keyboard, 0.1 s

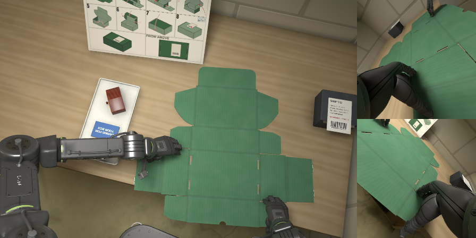R 280 1206 84, 0 100 -8, 3 7 100, 81, tips 13 -11 103, 18 89 104, 5 83 106, -11 90 102, -24 88 86. L -43 1205 274, -6 100 -2, -95 -7 -31, 81, tips 13 10 103, 18 -89 104, 5 -89 105, -11 -90 102, -24 -88 86. Base. Camera 2043, 0 95 32, 100 0 0

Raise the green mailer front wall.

R> d4 w5 q2 middle 0 2 1 L> a2 s6 q2
